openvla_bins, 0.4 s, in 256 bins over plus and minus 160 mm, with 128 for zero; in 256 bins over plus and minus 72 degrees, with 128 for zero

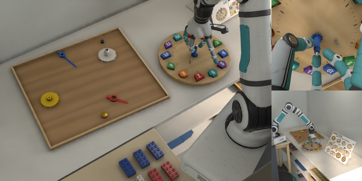R 247 -182 1714, -2 61 79, -95 24 -21, 24, tips 0 -20 146, 111 -36 131, 12 16 146, -11 16 146, -112 -37 129. Base. Camera 1316, 2 -61 -79

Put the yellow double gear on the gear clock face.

103 117 97 128 130 130 37 128 128 128 127 129 128 128 128 128 128 128 128 128 128 128 128 128 128
